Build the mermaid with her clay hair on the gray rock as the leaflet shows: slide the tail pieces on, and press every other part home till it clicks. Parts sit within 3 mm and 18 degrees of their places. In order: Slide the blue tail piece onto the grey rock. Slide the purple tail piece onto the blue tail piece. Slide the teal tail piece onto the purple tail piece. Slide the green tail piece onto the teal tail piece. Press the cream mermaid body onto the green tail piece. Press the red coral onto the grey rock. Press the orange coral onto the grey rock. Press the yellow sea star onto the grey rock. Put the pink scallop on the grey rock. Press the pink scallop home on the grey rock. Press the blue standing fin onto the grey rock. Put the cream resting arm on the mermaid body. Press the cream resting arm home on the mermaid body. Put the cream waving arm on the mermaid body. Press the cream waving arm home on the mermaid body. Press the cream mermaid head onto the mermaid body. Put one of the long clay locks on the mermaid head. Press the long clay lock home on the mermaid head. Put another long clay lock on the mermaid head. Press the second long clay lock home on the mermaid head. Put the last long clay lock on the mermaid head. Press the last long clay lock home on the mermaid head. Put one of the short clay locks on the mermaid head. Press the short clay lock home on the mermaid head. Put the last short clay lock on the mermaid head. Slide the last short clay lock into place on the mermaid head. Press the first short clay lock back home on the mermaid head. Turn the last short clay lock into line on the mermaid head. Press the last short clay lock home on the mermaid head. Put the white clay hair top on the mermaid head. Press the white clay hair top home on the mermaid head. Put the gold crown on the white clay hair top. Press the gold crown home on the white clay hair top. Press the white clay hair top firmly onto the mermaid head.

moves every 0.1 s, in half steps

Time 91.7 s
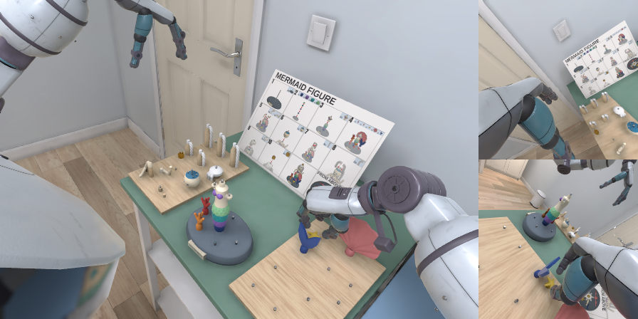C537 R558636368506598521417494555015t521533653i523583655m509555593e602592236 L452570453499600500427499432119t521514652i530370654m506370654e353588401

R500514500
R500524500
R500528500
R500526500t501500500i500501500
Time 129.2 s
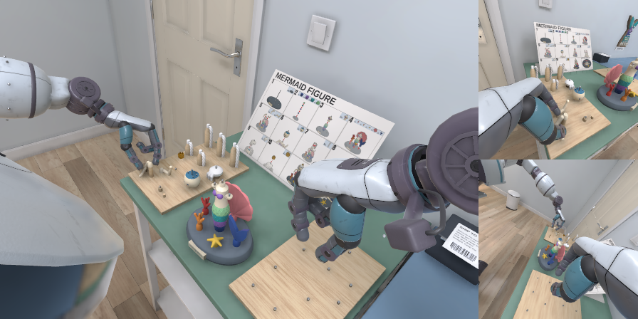C537 R535584318500600500447500585007t521539653i524578655m509554593e598550197 L443639424532580449415500447013t521466653i523419655m508445593e320562371

Lt500493500i500505500
Li501506500
Lt500495500i501506500
Lt500495500i501506500
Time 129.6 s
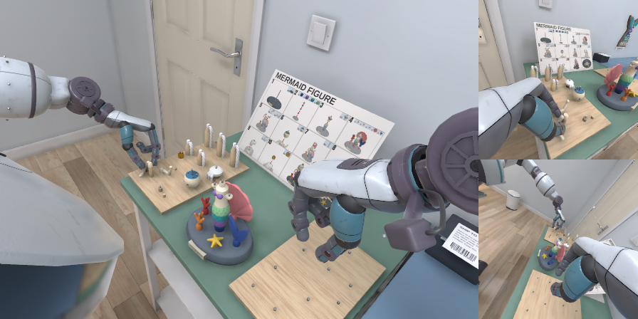C537 R535584318500600500447500585007t521539653i524578655m509554593e598550197 L443639424532580449415500447003t522459653i524425655m508445593e320562371

Lt500495500i501506500
Lt500500499i501506500
Lt500498499i500503499
Lt500493498i500506498m500500498
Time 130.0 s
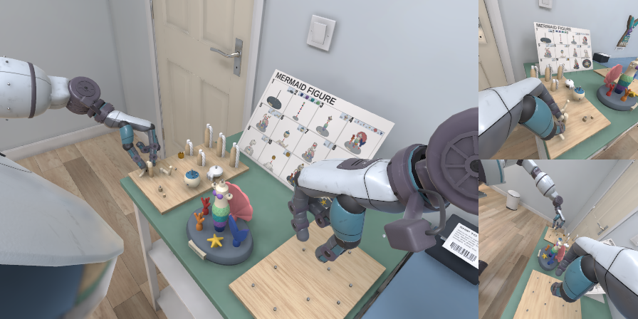C537 R535584318500600500447500585007t521539653i524578655m509554593e598550197 L443638424532580449415500447000t521458653i525430656m508445593e320562371

Lt501488497i501508497m500501496
L500494500t501488497i501509497
L500482500t501488497i502510497m500500496
L501468493i502510496m500500496
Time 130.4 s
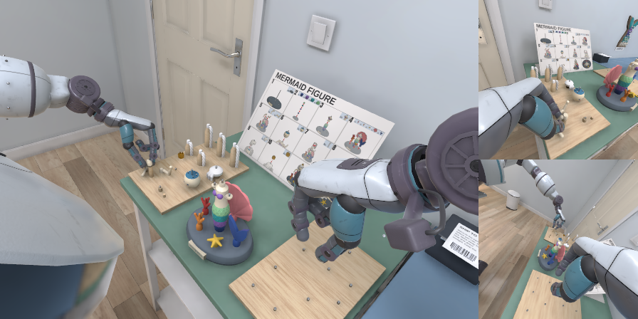C537 R535584318500600500447500585007t521539653i524578655m509554593e598550197 L443637424532580449415500447000t521455653i524430655m508446589e320561371

L505454482m500500496
L516444467500498500500m500500496
L532436453
L545440443500496500500t503489496i501509497m500500496
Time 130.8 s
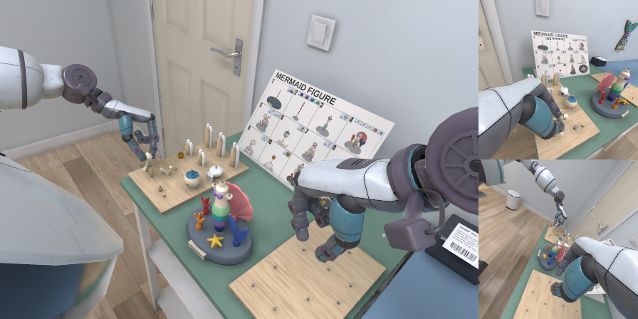C537 R535584318500600500447500585007t521539653i524578655m509554593e598550197 L446626418532580450416500447000t520455653i525431654m508446584e318557368

L558448438
L566458437500496500500m500500496
L572464439500496500500
L573468438500496500500m500499498
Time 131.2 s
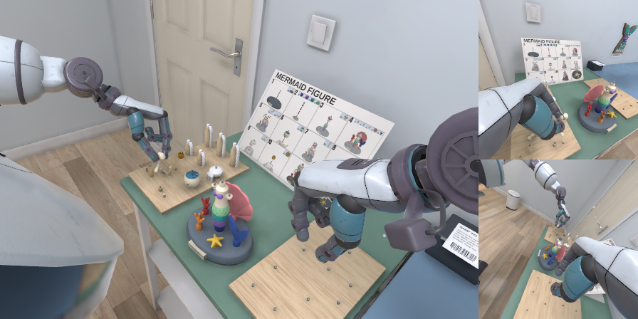C537 R535584318500600499447500585007t521539653i524578655m509554593e598550197 L459616405533581451417500444000t521455653i525431654m509446580e319554368

L575470437498494501500
L575470437e526512535
Re499494498 L576468439499496498500e530524539
L574472440499496498500e533538547
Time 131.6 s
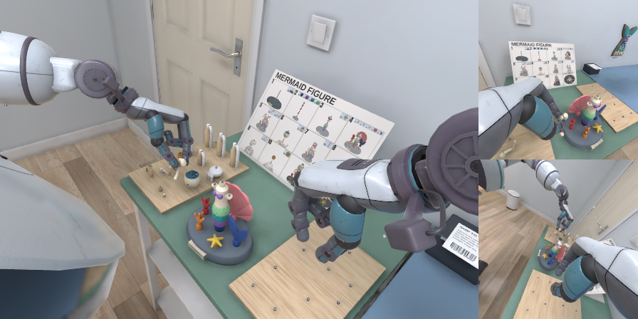C537 R535584318500600499447501585007t521539653i524578655m509554593e598550196 L475610392534581452419499442000t521455653i525431654m508445579e325556376

L571478443e538552553
L565488448500498500500e542568556
L553496457e539578551
L537500471499498498500
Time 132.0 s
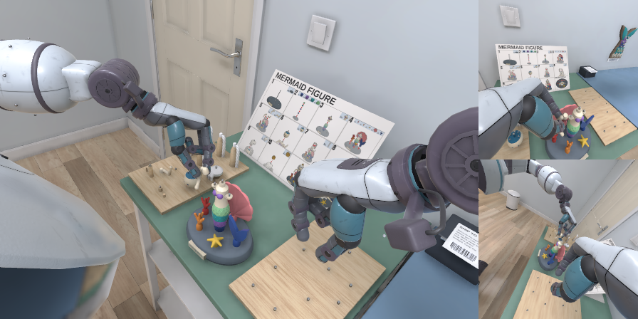C537 R535584318500600500447500585007t521539653i524578655m509554593e598549196 L489607381534581452420499440000t521455653i525431654m509445579e333569387

R500500500 L523500482
L511500491
L507500495502500499500
hold
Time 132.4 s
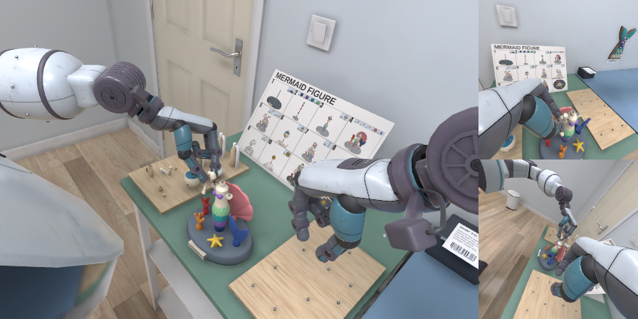C537 R535584318500600500447500585007t521539653i524578655m509554593e598549196 L492607379535581452420499440000t521455653i525431654m509445579e337575390

hold
hold
hold
L499500498502498504500
L501502497507496512500
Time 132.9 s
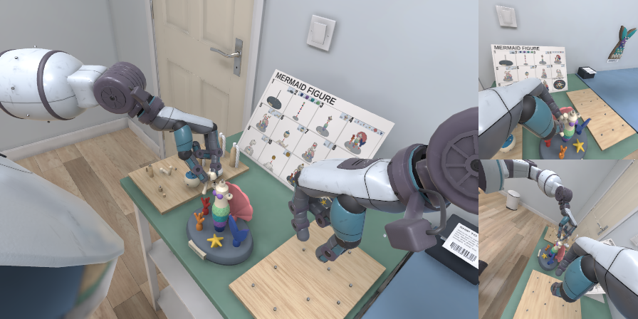C537 R535584318500600500447500585007t521539653i524578655m509554593e598549196 L492607378535581453420499440000t521455653i525431654m509445579e337576390

L504502498512494517500
L506502498512492519500
L504500498514492518500
L504500498514492518500
